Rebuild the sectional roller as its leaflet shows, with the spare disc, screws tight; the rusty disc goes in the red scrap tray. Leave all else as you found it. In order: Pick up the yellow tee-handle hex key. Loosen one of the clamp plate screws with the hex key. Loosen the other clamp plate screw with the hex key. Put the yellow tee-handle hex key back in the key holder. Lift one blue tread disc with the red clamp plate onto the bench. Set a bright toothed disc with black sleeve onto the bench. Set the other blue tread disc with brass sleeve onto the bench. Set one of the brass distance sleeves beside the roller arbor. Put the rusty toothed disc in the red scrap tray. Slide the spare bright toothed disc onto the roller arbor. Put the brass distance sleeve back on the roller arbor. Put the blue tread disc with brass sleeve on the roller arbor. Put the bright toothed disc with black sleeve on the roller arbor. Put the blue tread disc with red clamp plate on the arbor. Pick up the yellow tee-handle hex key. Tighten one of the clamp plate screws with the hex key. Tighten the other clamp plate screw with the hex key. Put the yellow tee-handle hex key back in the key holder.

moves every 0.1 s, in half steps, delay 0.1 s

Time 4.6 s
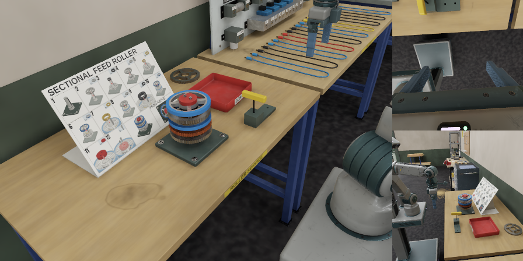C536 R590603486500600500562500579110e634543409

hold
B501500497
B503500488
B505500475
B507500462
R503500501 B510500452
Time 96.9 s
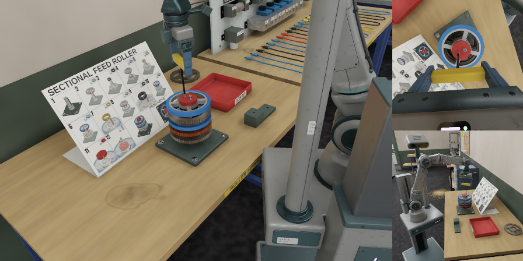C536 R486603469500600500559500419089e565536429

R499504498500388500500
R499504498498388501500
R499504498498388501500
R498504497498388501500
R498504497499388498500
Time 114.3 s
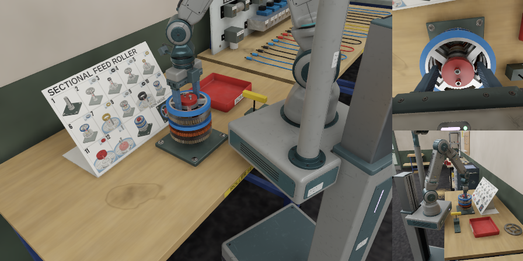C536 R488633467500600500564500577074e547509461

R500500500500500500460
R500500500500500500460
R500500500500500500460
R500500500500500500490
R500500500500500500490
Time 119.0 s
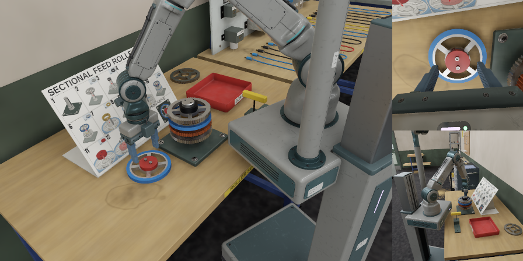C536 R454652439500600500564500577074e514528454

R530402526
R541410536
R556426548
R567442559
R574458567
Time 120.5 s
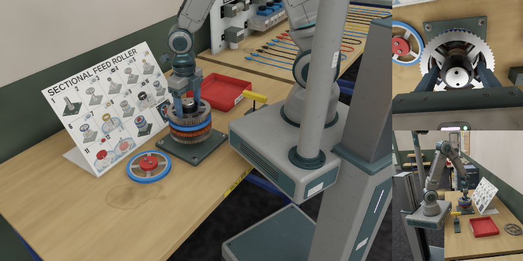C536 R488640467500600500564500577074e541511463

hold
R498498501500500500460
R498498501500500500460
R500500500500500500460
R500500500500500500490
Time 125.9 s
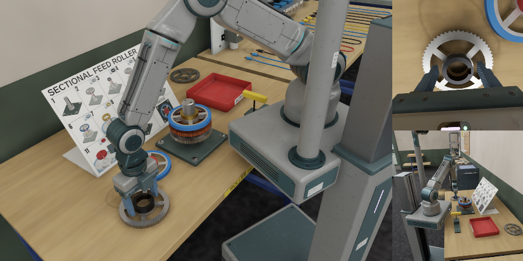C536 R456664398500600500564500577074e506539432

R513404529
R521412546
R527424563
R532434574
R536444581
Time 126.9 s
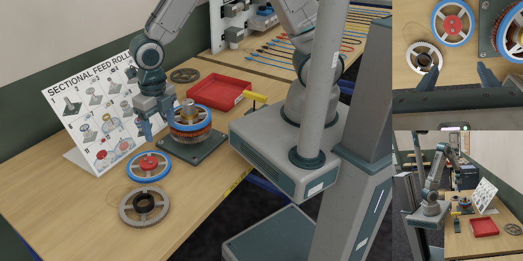C536 R472630433500600500564500577074e537512453

R541474592
R541474592
R541480592
R539494589
R532522570
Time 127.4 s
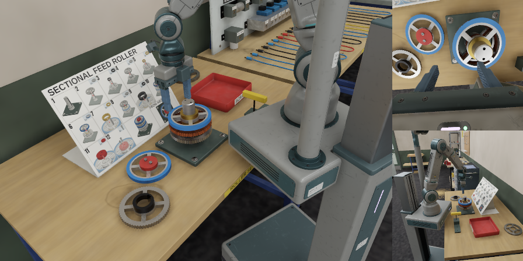C536 R484624458500600500564500577074e551507458

R521552548
R509572523
R503580508
R500570500
R500554500
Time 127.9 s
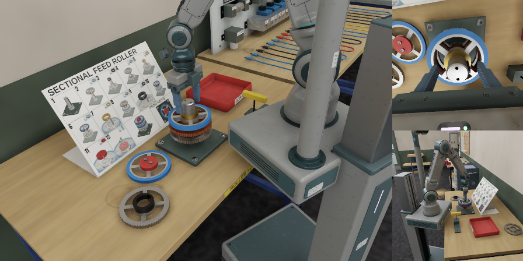C536 R488640467501600500564500577074e540512464

R500532500
R502514499
hold
hold
R500498500500500500460
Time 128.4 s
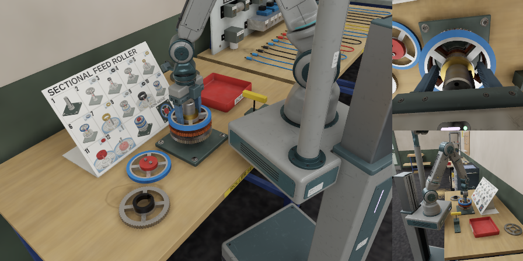C536 R488646467500600500564500577074e536514465

R500498500500500500460
R500500500500500500460
R500500500500500500490
R500500500500500500490
R500500500500500500490
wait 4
R500492500
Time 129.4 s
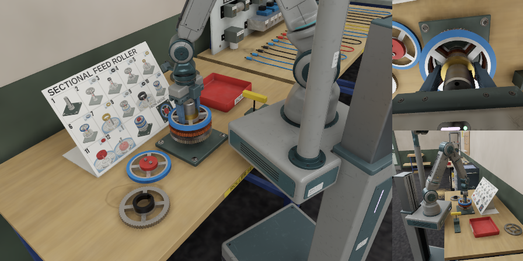C536 R488646467501600500564499577061e536514465

R500482500
R500468500
R500456500
R500448500
R500446500
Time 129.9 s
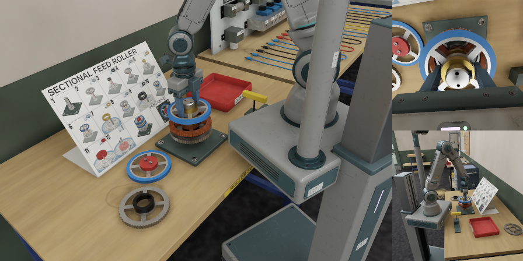C536 R488637466501600500564500577061e543511463

R500446500
R500448500
R494450494
R485454488
R471466476
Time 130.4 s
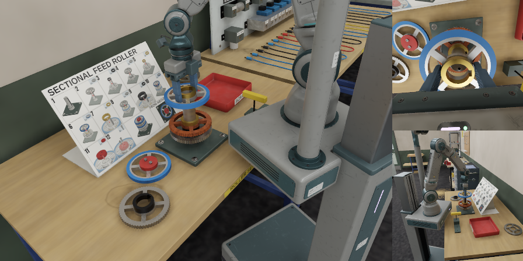C536 R487624465500600500564500577061e552507459

R457480461
R439494444
R426506433
R421514429
R420518427
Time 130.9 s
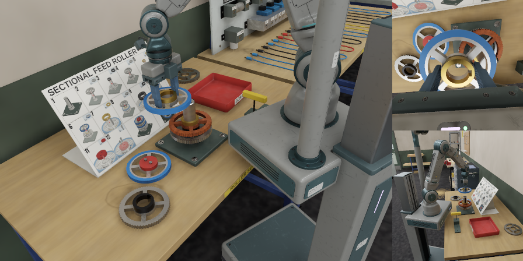C536 R469623451501600500564499577061e539512458

R421518426
R422518428
R421518429
R421518429
R421522429
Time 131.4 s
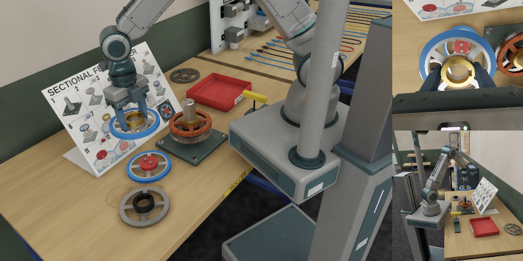C536 R447629431501600500564499577061e519524452

R424526430
R425534431e433568468
R427540435
R430552440
R435562441
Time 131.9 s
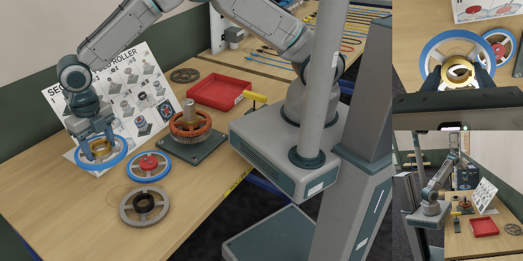C536 R427639413501600500564499577061e500544442

R444572448
R453582458
R466592472
R480592482
R490574492
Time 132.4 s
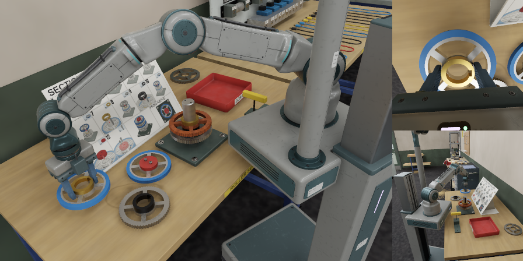C536 R415663403501600500564499577061e489569433

R497552499
R499534503
R501522502
hold
hold
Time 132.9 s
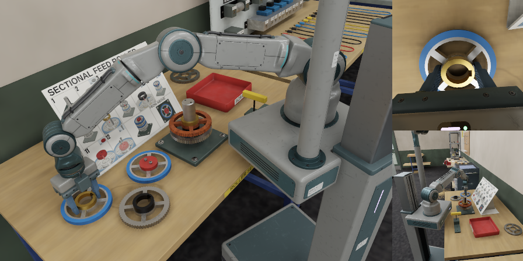C536 R415671403501600500564499577061e488575432

R500506500
hold
hold
R500502500
R500502500498500501513
hold
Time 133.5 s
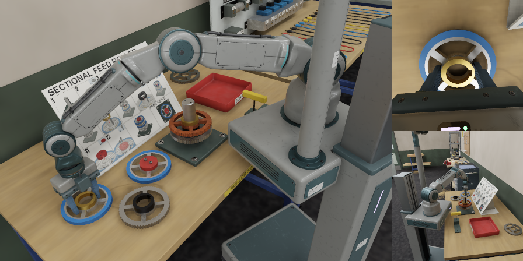C536 R414672403500600500564500577074e488575432

hold
hold
R498496501
R498474501
R504446502
R519424516
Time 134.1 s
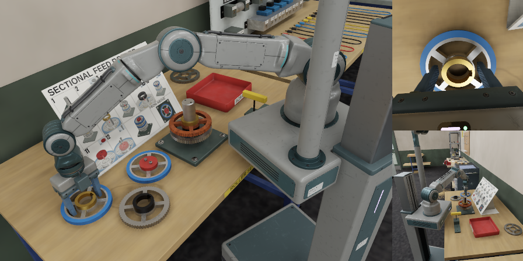C536 R414668403500600500564500577074e489571433

R537416533
R555424551
R568440561
R574450567502500499500
R575456569e555418551
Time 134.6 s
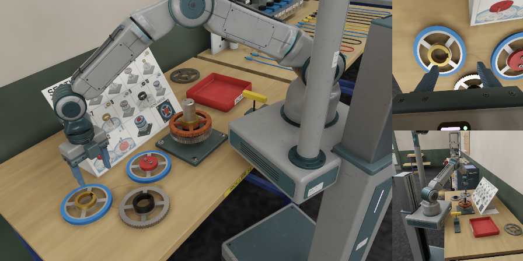C536 R428649414499600500564501577074e500544443

R576458570
R578458572
R578456569
R578458569
R576458570
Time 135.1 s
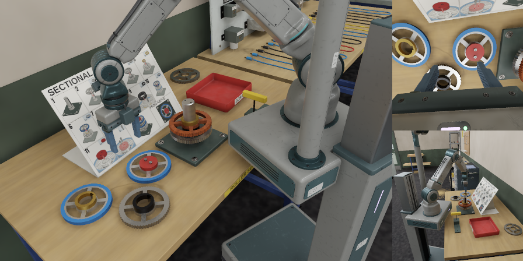C536 R449637433499600500564500577074e518525455

R575458569
R577458567
R578458569
R576460570
R576464570
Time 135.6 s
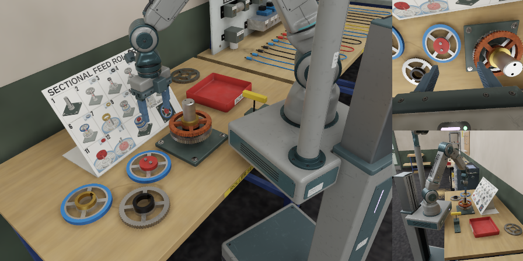C536 R470626451499600500564500577074e541511460

R575480569
R571502565
R549538545
R525568525
R509586511
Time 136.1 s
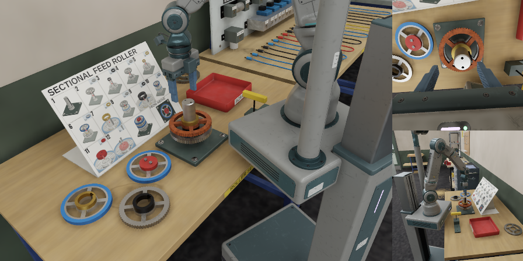C536 R487628466500600500564500577074e549509462

R502586503
R502574499
R500558500
R500536500
R500514500
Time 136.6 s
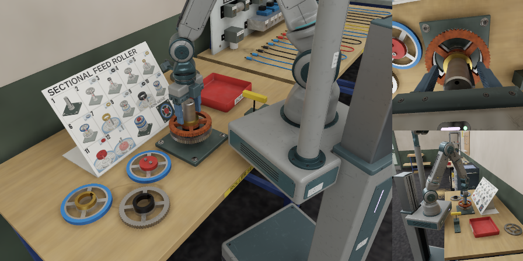C536 R488648467500600500564500577074e535515466

hold
hold
R500500500500500500460
R500500500500500500460
R500500500500500500460
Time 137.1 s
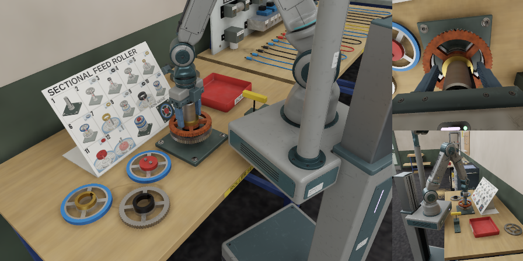C536 R488649467500600500564500577057e534515466

R500500500500500500490
R500500500500500500490
R500500500500500500490
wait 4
R500492500
R500482500
R500468500
R500458500
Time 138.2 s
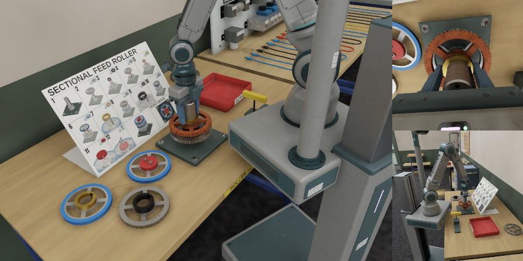C536 R488645467500600500564500577057e537514466

R500450500
R500448500
R500448500
R500448500
R500448500
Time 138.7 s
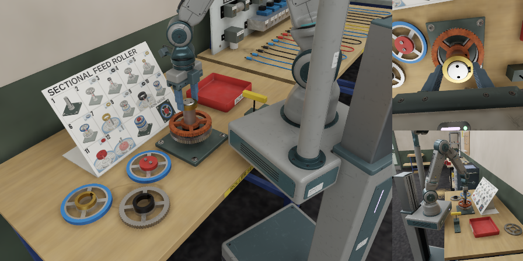C536 R488631467500600500564500577057e548509462

R501450497
R500454486
R501462471
R501480448
R502498428
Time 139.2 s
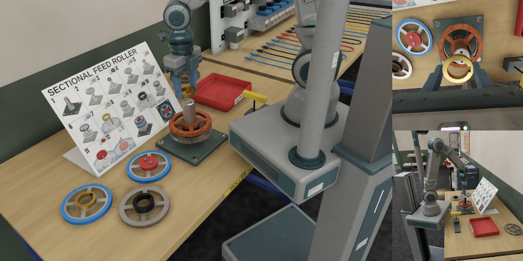C536 R488621460500600500564500577057e556506458

R502518412
R504536404
R503550402
R501558407
R502568419
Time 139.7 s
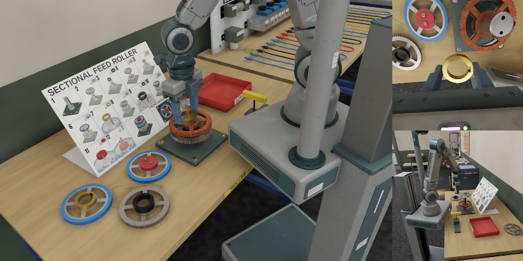C536 R488631435500600500564499577057e546509454

R503580430
R503592444
R502600458
R500602474
R500598486
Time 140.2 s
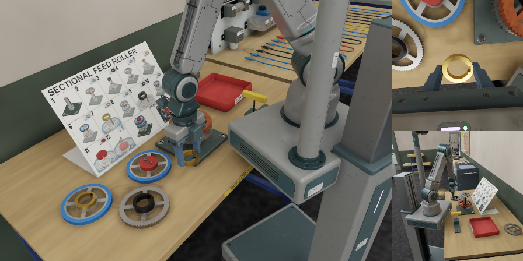C536 R488657421501600500564500577057e523521445

R500578493
R501554497
R501534502
R501524502
R500512500
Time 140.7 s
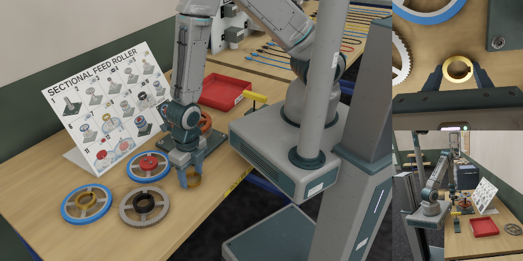C536 R488671420500600500564500577057e513530438

hold
hold
R500502500
R498502501500500500518
hold
hold
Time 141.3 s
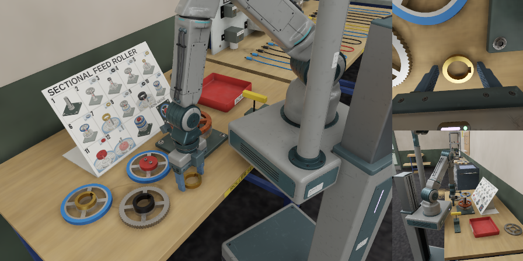C536 R488672420500600500564500577075e513531438

hold
R503494501
R501472502
R501444502
R500416507
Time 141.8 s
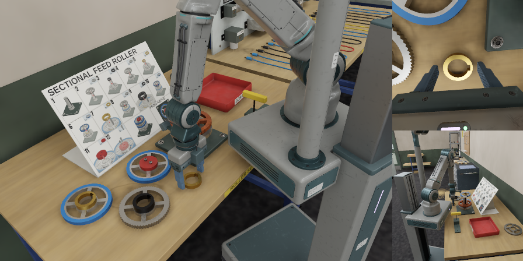C536 R488665420500600500564500577075e517526440

R500398514
R500394526
R501398539
R499406555
R498414569
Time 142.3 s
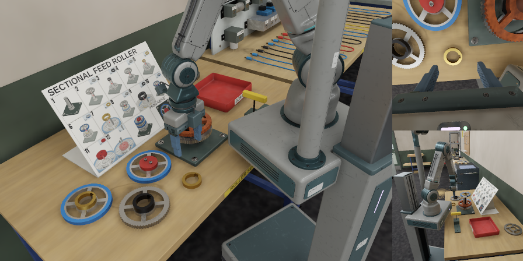C536 R488638429500600500564500577075e539512452

R498428584
R499442593
R498454600
R498464603
R497490598
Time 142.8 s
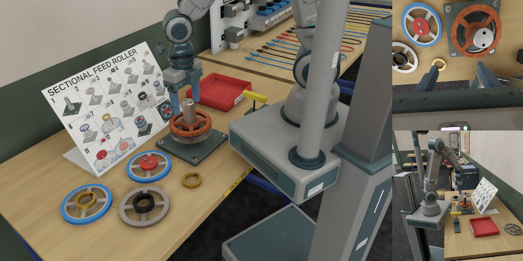C536 R488623454500600500564500577075e554507457

R497520586
R498554553
R499578522
R500588504
R500588500
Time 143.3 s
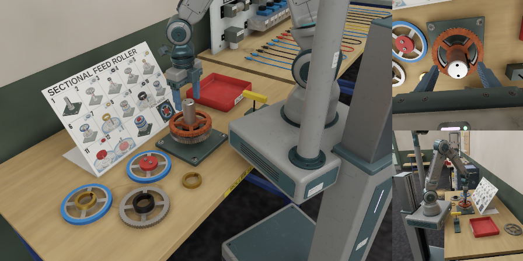C536 R488638467501600500564500577075e543511465

R502578499
R502560499
R502534499
R500514500
hold
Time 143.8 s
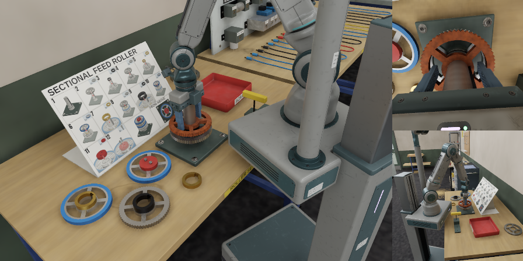C536 R488652467500600500564500577075e532517467

hold
R500498500500500500460
R500500500500500500460
R500500500500500500460
R500500500500500500490
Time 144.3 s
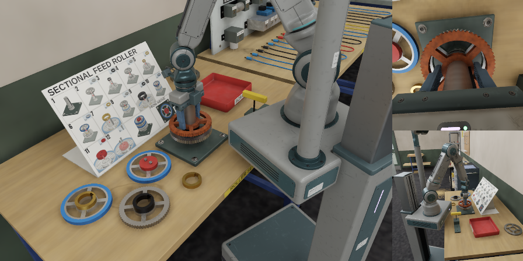C536 R488651467500600500564500577061e532517467

R500500500500500500490
R500500500500500500490
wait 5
R500492500
R500482500
R500466500
R500454500
R500442500
R500440500
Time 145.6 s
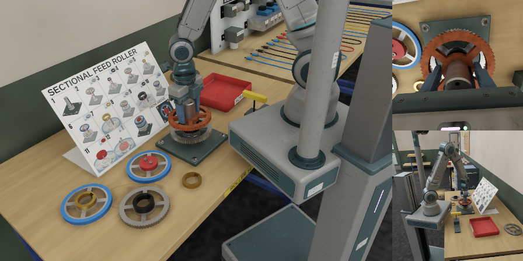C536 R488643467501600500564500577061e539513466

R500442500
R498446501
R498446501
R500444500
R501444502
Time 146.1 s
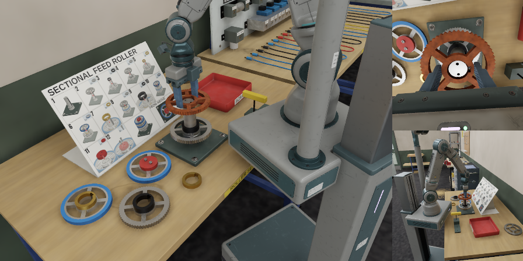C536 R488628467500600500564500577061e550508462

R504446507
R509452518500502500500
R512458528500504500500
R518472545500506500500
R526486561500508500500
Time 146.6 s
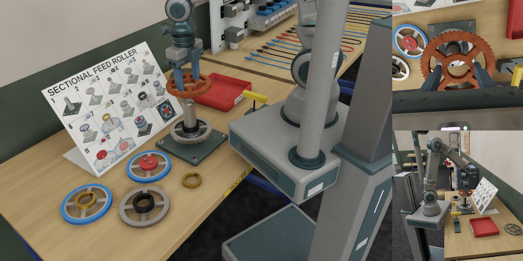C536 R491617473500600500566500575061e559506459

R537508578500510500500
R541524590500510500500
R544536593500510500500
R542540591500512500500
R543542589500512500500
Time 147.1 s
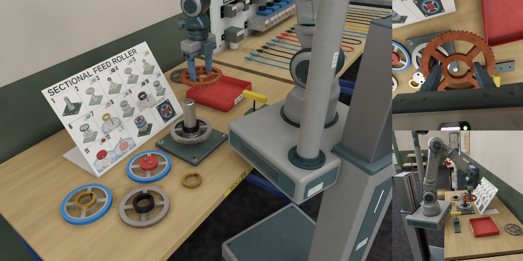C536 R502625496500600500573500568061e559507466

R541542590500510500500
R542542591502510499500
R542544591502510499500
R541544590500512500500
R540546588500512500500e489528573
